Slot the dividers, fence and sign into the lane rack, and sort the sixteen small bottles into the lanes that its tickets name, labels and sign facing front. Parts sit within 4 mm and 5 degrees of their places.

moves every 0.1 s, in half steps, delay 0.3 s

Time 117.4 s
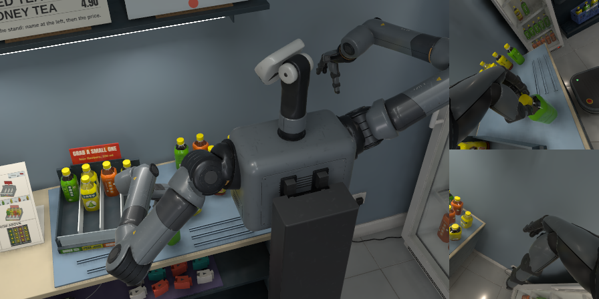C542 R587749612501600500474500596096t517487622i529606623m506607625r482607621e653687524 L450832547500600500418500443019t517471623i525436624m506436624r487460561e439769450

L389406529500428500500t502477492i499512496m500512495r500499498
L384412529500428500500
L382430527501428502500t502478492r500499499
L382452527501428502500r500498499
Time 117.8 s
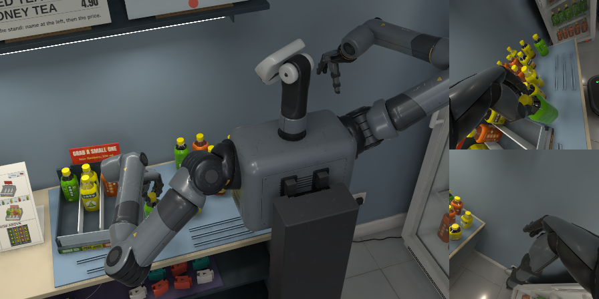C542 R587749612501600500474500596096t517487622i529606623m506607625r482607621e653687524 L436814551500600499445500417019t517471623i525436624m506436624r487459558e439766448

L382474527501426502500
L382490527501426502500
L384498529501428502500e483518555
L383500531500428503500
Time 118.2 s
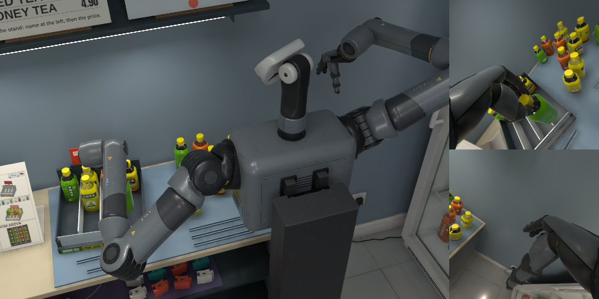C542 R587749612501600500474500596096t517487622i529606623m506607625r482607621e653687524 L410799557501600499495499400019t517471623i525436624m506436624r486458557e436766452

L386500537500426503500
L391498543500426503500
L401498550500428503500
L415498554498428504500
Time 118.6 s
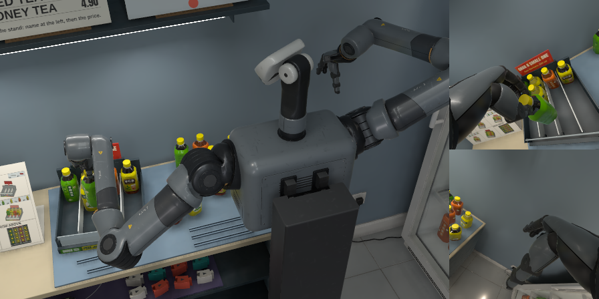C542 R587748612501600500474500596096t517487622i529606623m506607625r482607621e653687524 L381798564501600500554499416019t517471623i525436624m506436624r486457556e430769467

L436500555498428504500
L458502553500430503500
L479516541500440503500
L493532529498452504500
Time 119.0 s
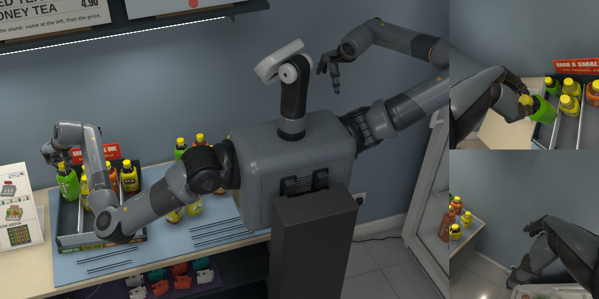C542 R587748612501600500474500596096t517487622i529606623m506607625r482607621e653687524 L363799573502600499587498450019t517471623i525436624m506436624r486457556e427769484

L500550516498472504500
L501558507500490503500
L500550500
L502530499
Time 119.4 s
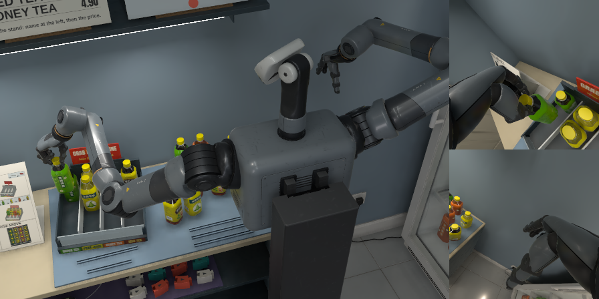C542 R587749613501600500474500596096t517487622i529606623m506607625r482607621e653687524 L356803582501600499600499493019t517471623i525436624m506436624r486457556e428768504

L502512499
hold
hold
hold
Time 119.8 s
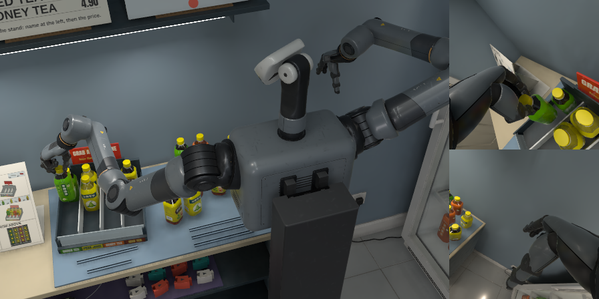C542 R587748612501600500474500596096t517487622i529606623m506607625r482607621e653687524 L356814583500600499600500498019t517471623i525436624m506436624r486457556e430771507

hold
hold
L502496499
hold
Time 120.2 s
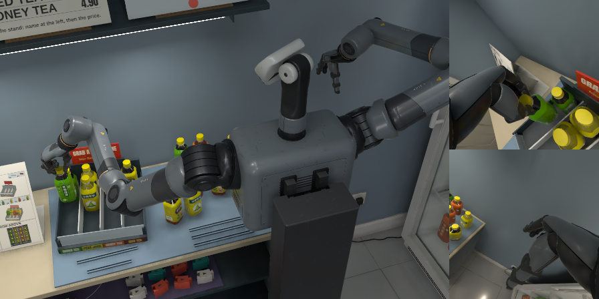C542 R587749612501600500474500596096t517487622i529606623m506607625r482607621e653687524 L356814583500600499600500498019t517471623i525436624m506436624r486457556e430771507

hold
L503512500498504501500
L504530502498506501500
L504546502
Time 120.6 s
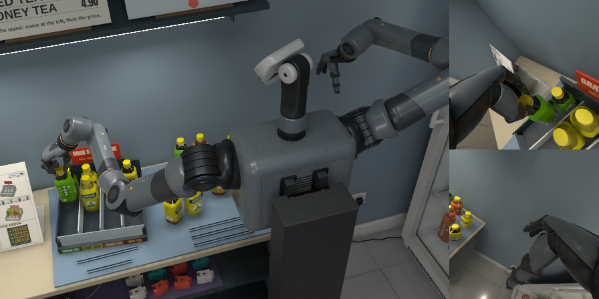C542 R587749612501600500474500596096t517487622i529606623m506607625r482607621e653687524 L356814583500600499600500498019t517471623i525436624m506436624r486457556e430771507

L501552502500502500500
L501550504
L499542506
L501532504
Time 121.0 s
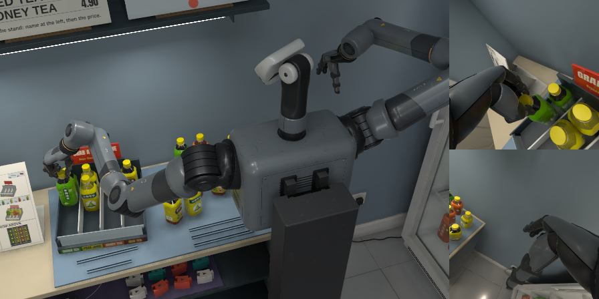C542 R587749612501600500474500596096t517487622i529606623m506607625r482607621e653687524 L357821583500600498600500495019t517471623i525436624m506436624r486457556e432772507

L501522502
hold
L502500499
hold
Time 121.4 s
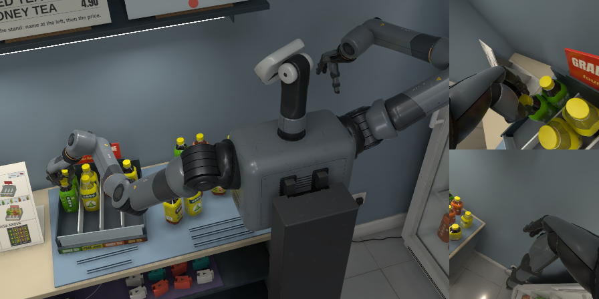C542 R587749612501600500474500596096t517487622i529606623m506607625r482607621e653687524 L356831584500600498600500494019t517471623i525436624m506436624r486457556e434773510

hold
L500504500t501483495i499509498m500509497
Lt500494499i500503499m500503499
Lt500501500i500499500m500499500
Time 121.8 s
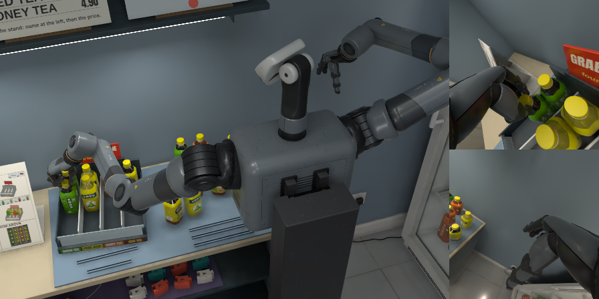C542 R587749612501600500474500596096t517487622i529606623m506607625r482607621e653687524 L357832584500600498600500494019t516471623i525436624m506436624r486457556e434774510

L500502500t500501500i500499500m500499500
L498490501t500501500i500498500m500498500
L500476500t500502500i500498500m500498500e491494489
L510458500t500505500i501494500m500494500r500501502e488494479
L525450495500502500500t501508500i501493500m500492500r500502505
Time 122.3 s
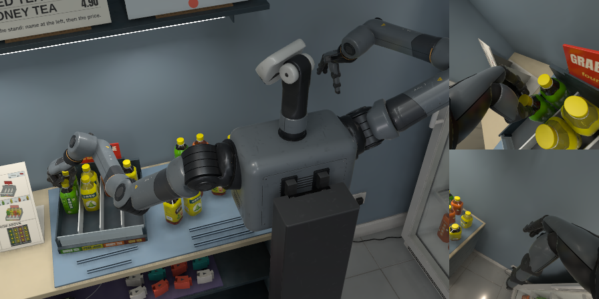C542 R587749612501600500474500596096t517487622i529606623m506607625r482607621e653687524 L357832584500600498600500494022t516473623i525434624m506434625r486457556e434774510

L558462491500504500500i501494500r500503506
L586480488500506500500t500503500r500502506
L608494486499510498500t500501500r500501505
L619502484499514498500r500500504
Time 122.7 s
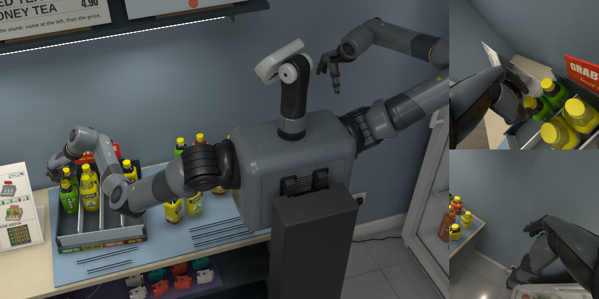C542 R587749612501600500474500596096t517487622i529606623m506607625r482607621e653687524 L359825584500600499600500494033t516478623i526428624m506428625r487458558e432773506

L624508483499516498500
L624512483500518497500e528526446
L624514483500520497500e525520448
L624516483499520498500e529518453
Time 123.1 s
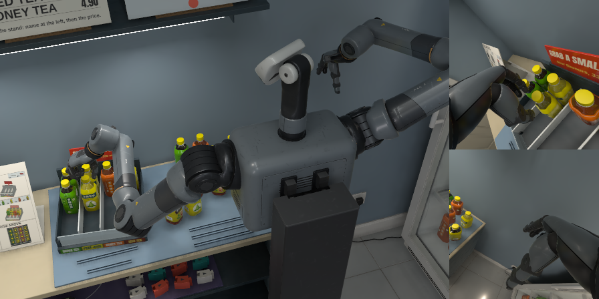C542 R587749612501600500474500596096t517487622i529606623m506607625r482607621e653687524 L381822581499600499599501487040t517482623i526425624m506425625r487460565e437781494

L625518485499520498500e531518462
L625518485499520498500e530518465
L625518485499518498500e530518470
L624516483500516497500e531516477
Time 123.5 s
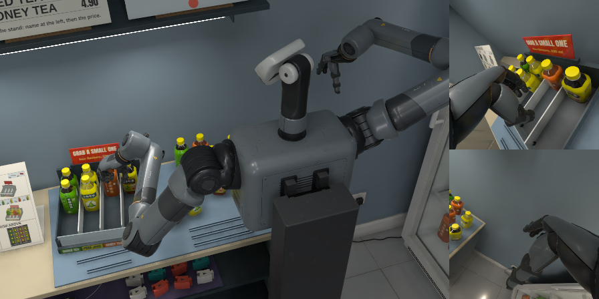C542 R587748612501600500474500596096t517487622i529606623m506607625r482607621e653687524 L407824578499600499596500473040t517482623i526425624m506425625r487460566e443786482

L617512484500512497500e531514485
L604508487499508498500e528514493
L573506491499506498500
L543506496499504498500
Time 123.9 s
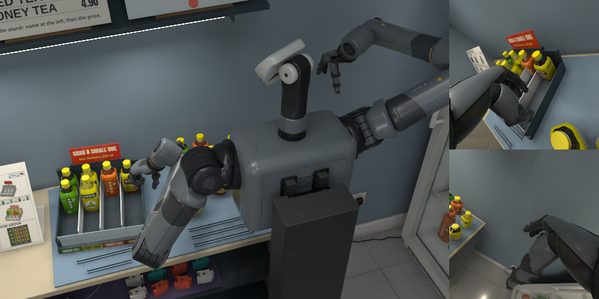C542 R587749612501600500474500596096t517487622i529606623m506607625r482607621e653687524 L437828574500600499591500459040t517482623i526425624m506425625r487460566e451790475

L520504499
hold
hold
hold
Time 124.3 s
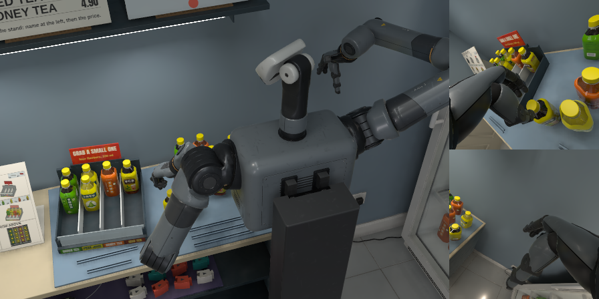C542 R587749612501600500474500596096t517487622i529606623m506607625r482607621e653687524 L451829572500600499590499456040t517482623i526425624m506425625r487460566e454791474

hold
hold
L499518498t500495500i500505500m500506500
L497536500t500489500i499510500m500511500
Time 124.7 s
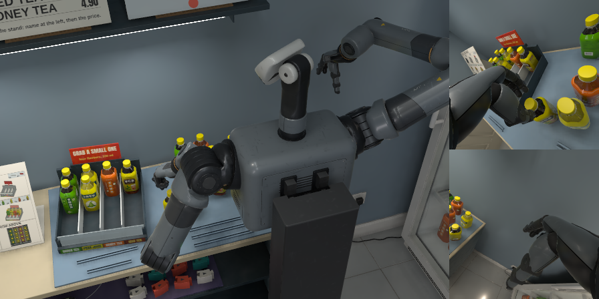C542 R587749612501600500474500596096t517487622i529606623m506607625r482607621e653687524 L451829572501600498590499456040t517482623i526425624m506425625r487460566e454792475

L499534498t500489500i499511500m500512500
L500520500t500491500i500504500m500505500
L500510500t500502500
Lt501491498i500504499m500505498r500500499
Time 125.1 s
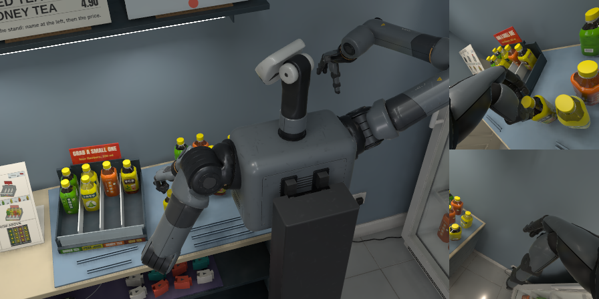C542 R587749612501600500474500596096t517487622i529606623m506607625r482607621e653687524 L451834572501600498590499456023t517473623i525434625m506434625r487460566e455792474

Lt502481493i499510497m500510495r500500497
L500500500t502480494
L500498500i499510497m500510496r500500497
L500492500t501481494r500500497
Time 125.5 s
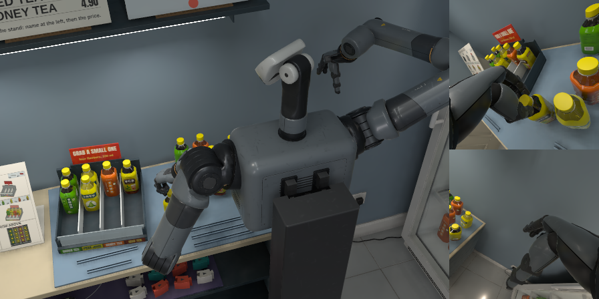C542 R587749612501600500474500596096t517487622i529606623m506607625r482607621e653687524 L451835572501600498590499456020t517472623i525435624m506436624r487460565e455792474

L494482502t502480493i499510497m500510496r500500497
L485470507503504500500t502478493i499511497m500511496r500500497
L461446519503514500500t503476492i499512496m500513495r500500497
L436424529500526500500t503474490i499514495m500514494e446472513
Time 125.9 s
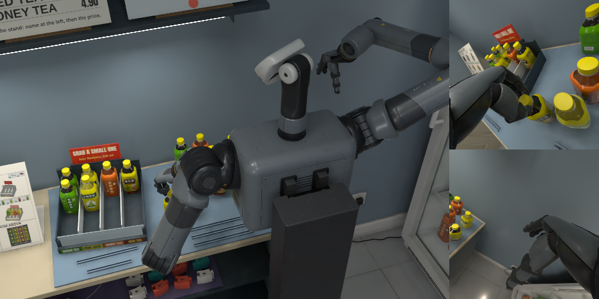C542 R587749612501600500474500596096t517487622i529606623m506607625r482607621e653687524 L451834572501600498590498456019t516472623i525436624m506436624r487460561e455792474

L412404541500540500500t503474491i499513496m500514494r500499498e427456516
L402400547500552500500t503475491e422444515
L400404549500558500500
L406414544500560500500t504476492i499511496m500512495r500499499
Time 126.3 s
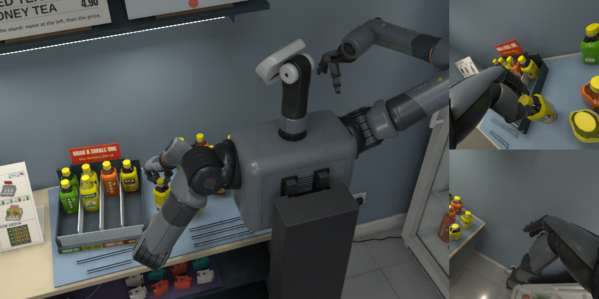C542 R587749612501600500474500596096t517487622i529606623m506607625r482607621e653687524 L441822577501600499583499444019t516471623i525436624m506436625r487460558e449789475

L421434536501560502500t504477492
L439460530503556500500t504478493i499511497r500499499
L458492519502546499500
L472518510500536500500t503479493m500511496r500499500
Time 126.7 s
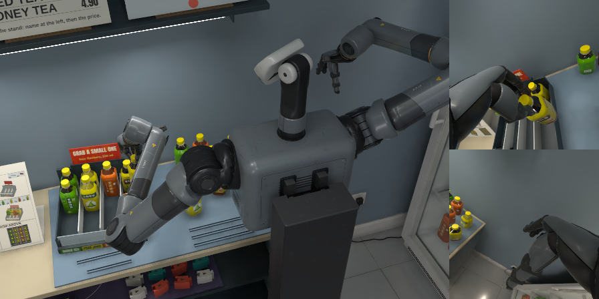C542 R587749612501600500474500596096t517487622i529606623m506607625r482607621e653687524 L420804587501600498551498414019t516472623i525436624m506436625r487458557e433776479

L485544504500520500500
L494558502t502480494i499510497
L500552500500502500500
L502532499t502481494m500510496
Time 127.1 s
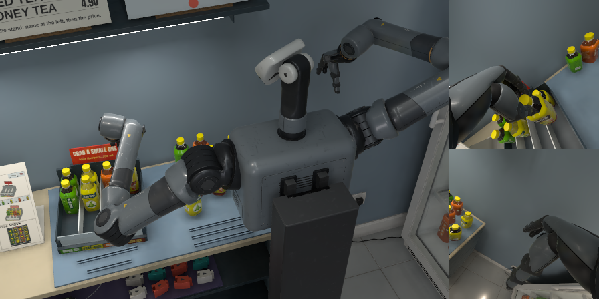C542 R587749612501600500474500596096t517487622i529606623m506607625r482607621e653687524 L411804591500600499522499402019t517472623i525436625m506436625r486457556e427769480

L502514499i499509497
Lt503482494
hold
hold
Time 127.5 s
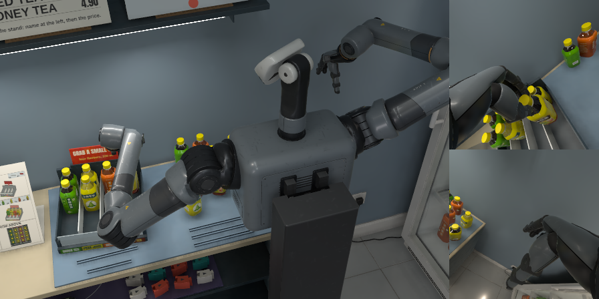C542 R587749612501600500474500596096t517487622i529606623m506607625r482607621e653687524 L411814591501600499520499402019t516472623i525436625m506436625r486457557e429772480

L502514499503492500500t502480494i499510497
L500532500503488500500
L500548500501490502500
L500552503
